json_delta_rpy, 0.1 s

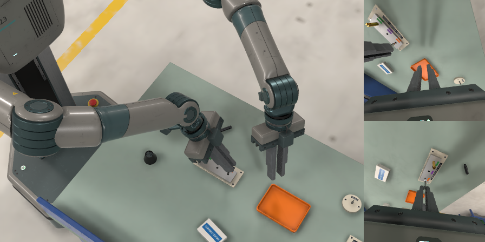R 744 107 75, 45 17 -88, -35 94 0, 8. L 852 169 75, 26 -28 -92, 37 91 -17, 18. Camera 1110 -372 1390, -37 33 -87, 75 66 -6

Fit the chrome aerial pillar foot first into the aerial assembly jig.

{"right": {"position": {"x": 0.3, "y": -0.7, "z": -2.4}, "rotation": {"roll": -0.5, "pitch": -0.2, "yaw": -1.0}, "grip": 0.00}, "left": {"position": {"x": -0.1, "y": -0.1, "z": -0.3}}}
